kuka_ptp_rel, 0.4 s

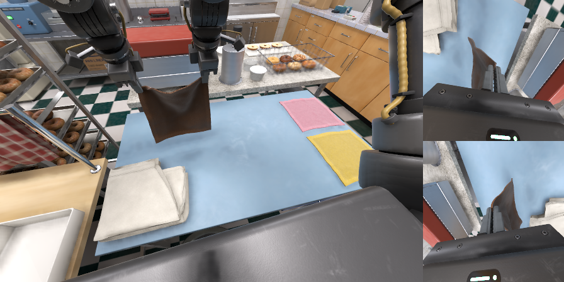R joints 134 12 -114 97 -69 19 86, 578 -111 1180, 37 -1 -93, -93 3 -37, 3. L joints 134 13 -115 98 -67 18 83, 579 105 1176, 37 -1 -93, 93 -2 37, 4. Torso joints 733. Base. Head -14 52. Camera 123 -19 1422, 60 -15 -78, -25 -97 0

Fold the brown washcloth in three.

R: PTP_REL {A1 0.00, A2 0.09, A3 0.00, A4 0.07, A5 0.01, A6 -0.03, A7 -0.01}
R: GRIP(0.1)
L: PTP_REL {A1 -0.03, A2 -0.08, A3 -0.01, A4 -0.07, A5 -0.01, A6 0.00, A7 0.00}
L: GRIP(0.0)
SET_base({forward 0.0, left 0.0, turn_left -0.30})
